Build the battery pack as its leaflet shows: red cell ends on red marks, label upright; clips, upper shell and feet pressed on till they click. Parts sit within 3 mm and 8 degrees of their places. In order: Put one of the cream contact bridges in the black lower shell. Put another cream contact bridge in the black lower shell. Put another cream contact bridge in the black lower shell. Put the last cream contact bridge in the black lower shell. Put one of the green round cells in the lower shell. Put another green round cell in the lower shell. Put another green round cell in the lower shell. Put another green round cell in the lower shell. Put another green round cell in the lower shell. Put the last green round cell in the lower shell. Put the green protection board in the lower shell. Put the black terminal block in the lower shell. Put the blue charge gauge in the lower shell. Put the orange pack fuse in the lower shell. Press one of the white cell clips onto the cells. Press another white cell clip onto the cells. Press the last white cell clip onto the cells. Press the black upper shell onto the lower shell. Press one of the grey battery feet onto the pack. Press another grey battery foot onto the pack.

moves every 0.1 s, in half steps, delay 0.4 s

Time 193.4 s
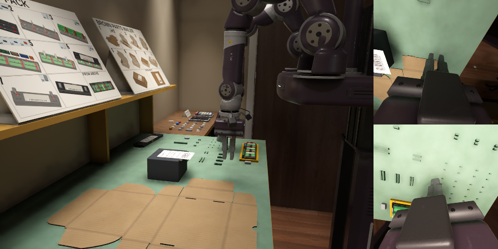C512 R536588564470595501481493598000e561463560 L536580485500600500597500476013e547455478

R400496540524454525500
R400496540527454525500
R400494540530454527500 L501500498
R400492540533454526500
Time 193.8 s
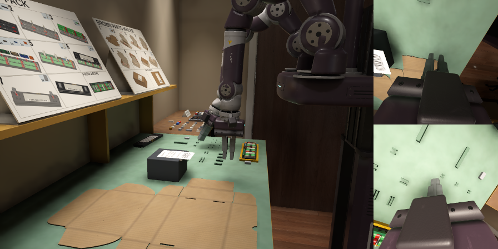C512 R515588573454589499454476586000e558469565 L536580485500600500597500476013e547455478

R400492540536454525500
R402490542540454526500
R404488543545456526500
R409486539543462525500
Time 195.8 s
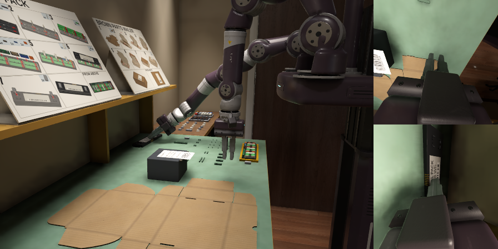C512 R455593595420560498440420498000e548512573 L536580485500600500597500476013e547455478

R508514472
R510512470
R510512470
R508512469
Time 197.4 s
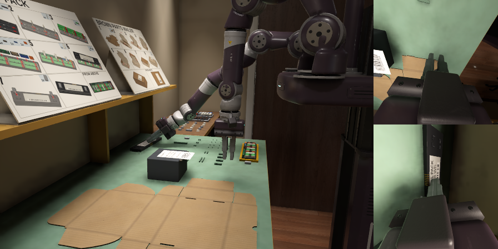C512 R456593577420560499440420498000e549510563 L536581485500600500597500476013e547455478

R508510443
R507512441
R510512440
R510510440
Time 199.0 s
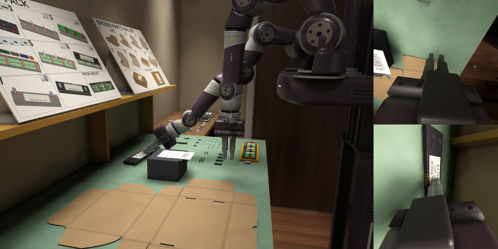C512 R458593535420560498440420498000e554510539 L536581485500600500597500476013e547455478

R531512475
R530512476
R528512478
R526512478
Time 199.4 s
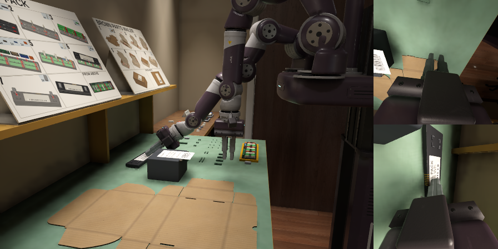C512 R462593528420560498440420498000e555508535 L536581485500600500597500476013e547455478

R524512482
R524512482
R522512484
R521512485
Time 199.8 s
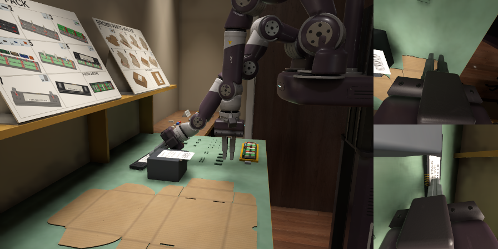C512 R466593524420560498440420498000e557505532 L536581485500600500597500476013e547455478

R521512485
R518512488
hold
hold
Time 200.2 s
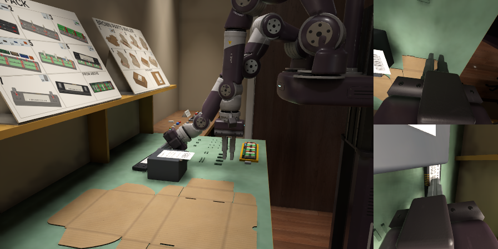C512 R469593521420560498440420498000e558504530 L536581485500600500597500476013e547455478

R510510499
hold
hold
R508504498
R509496501
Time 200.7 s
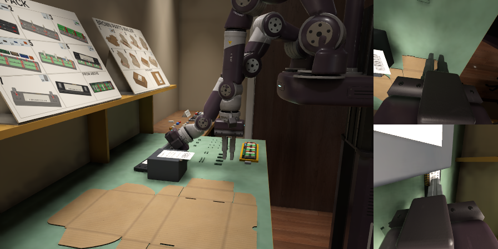C512 R470593519420560498440420498000e558503529 L536581485500600500597500476013e547455478

R509480508
R509464523 L500498504500496500540
R515464555 L493498519500478500540
R521478585 L481498540498458499540
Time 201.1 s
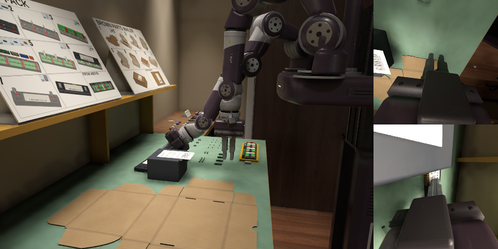C512 R471592519420561498439420498000e558503529 L536581485500600500597500476013e547455478

R524490606e496470557 L468500565498432499529e497506515
R526496612 L457500582498414499500
R527496610 L451500587497406501500
R529498607 L445502589496404502500
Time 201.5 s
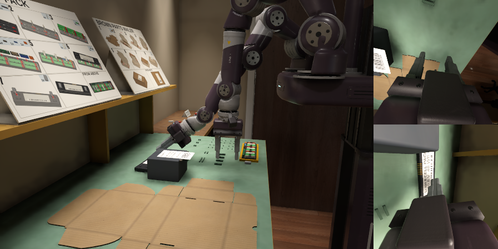C512 R473587527421562498439421498000e560496532 L535581487500600500599500486064e547455478

R526496600502502501500 L435504582497402505500
R524498592 L427506572498402506500
R517496570 L423506557500404507500
R511498545 L420506543500404507500
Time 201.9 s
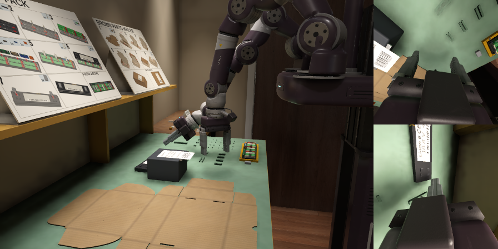C512 R478586549421562497438421498000e560491545 L525581504501600498589500545081e546459486

R506498520 L418506531500402507500
R504498505 L418508521502402508500
L418510514503404509500
L416510508505404508500
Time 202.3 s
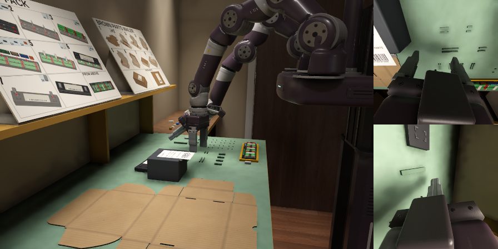C512 R483585566421561498439421498000e561490556 L510582518500600496539504592081e542467493

L415512502506404509500
L414512497508404510500
L419512493511408509500e468556484
L428510490512416508500
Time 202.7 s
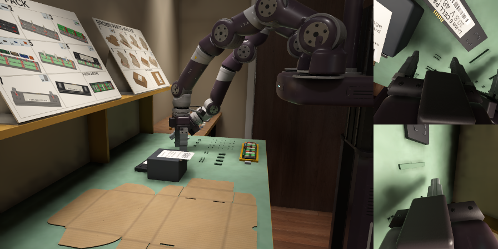C512 R483585568421561498439421498000e562490558 L493584523498600496470504595081e535478494

L447512490510438506500
L466512494507462504500
L484512495505482503500
hold
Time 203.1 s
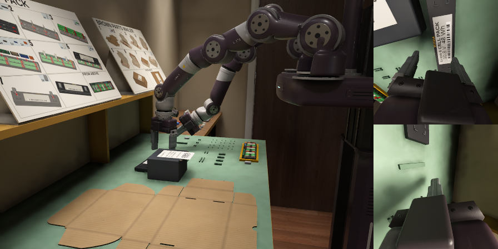C512 R483586568421561498439421498000e562490558 L476587523496600499417497556081e528490491

hold
hold
hold
hold
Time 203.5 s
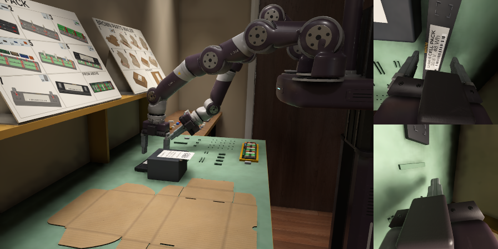C512 R483586568421561498439421498000e562490558 L469590522494600502406493533081e525499489

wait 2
L505506489
L505514482502500501495
L503520485
L500518493
L500512496502500501500
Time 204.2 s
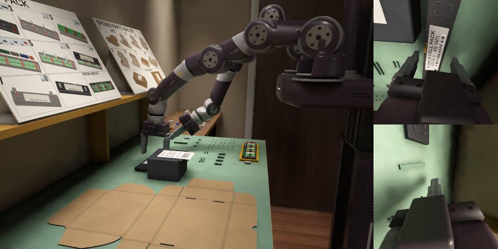C512 R483585568421561498439421498000e562490558 L469590522493600502406493533081e525498489

L501504498502500501460
L503498499500500500460
L503498499500500500460
L501498498500500500490
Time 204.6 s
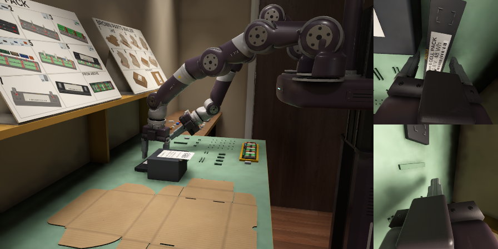C512 R483585568421561498439421498000e562490558 L470594519493600503406492533076e525500487

L502498497500500500490
L502498497500500500490
hold
hold
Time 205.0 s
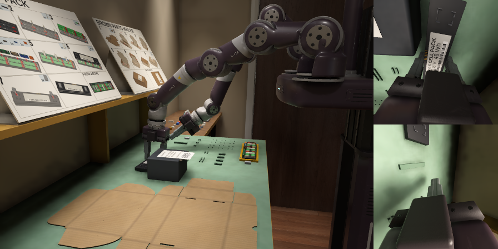C512 R483585568421561498439421498000e562490558 L469594520493600504406492533054e525501487

R503496502 L503494499
R511494519 L503480502499506502500e494470506
R522494540 L506464509498520503500
R535492563 L516464522493546507500
R547490582 L531476534486572507500
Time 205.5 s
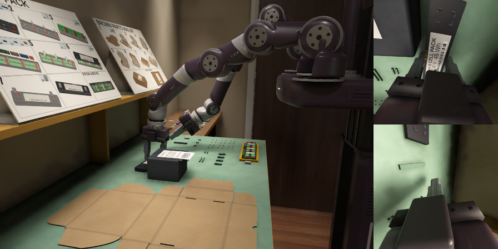C512 R483585568421561498439421498000e562490558 L469594519493600504406492533054e525501487

R552488593 L549484541484586502500
R551488595501500498500 L566488542484590495500
R549488594 L582492539486590489500
R549488591 L593494536488590485500
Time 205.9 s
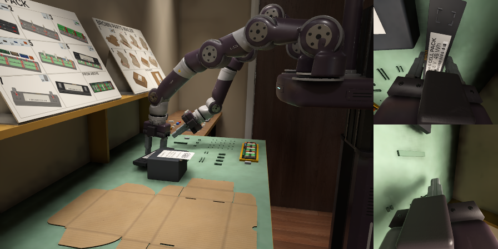C512 R487585576421561498439421498000e564488563 L470589522490600503413490548054e525493490

R547488585 L602494534489590484500
R543488578 L604496534492590483500
R534492558 L607496533495590482500
R521494537 L607496533496588483500
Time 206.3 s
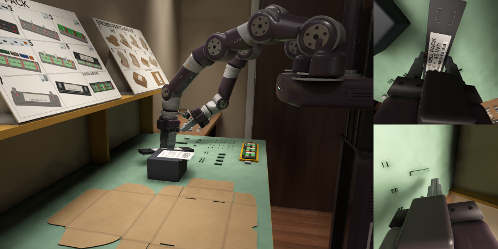C512 R497582595421561498439421498000e569486576 L483587531492600497459499591054e531487497

R511496516 L607496533498588484500
R504496505 L607494533501590484500
L607494533504590486500
L605494532506590487500
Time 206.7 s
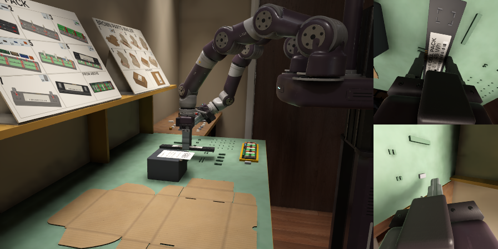C512 R506581611421561497439421498000e574485587 L504587539499600494524506597054e539482505

L606496530508590488500
L605494532511588490500
L602494530512582493500
L591496525512574493500
